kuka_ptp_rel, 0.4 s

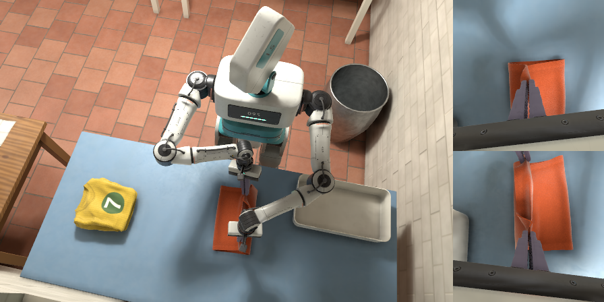R joints 85 15 -96 123 60 -86 121, 362 22 119, 34 13 -93, -14 -97 -19, 4. L joints 81 12 -85 68 -102 83 64, 564 35 100, 9 -6 -99, 15 -99 7, 4. Torso joints 388. Base. Camera 806 9 1536, -40 -7 -91, -19 98 1

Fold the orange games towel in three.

R: PTP_REL {A1 -3.00, A2 5.36, A3 0.08, A4 1.35, A5 0.34, A6 -1.26, A7 6.72}
R: GRIP(0.0)
L: PTP_REL {A1 -1.44, A2 -4.61, A3 -0.43, A4 -3.31, A5 -2.31, A6 -1.57, A7 12.62}
L: GRIP(6.2)
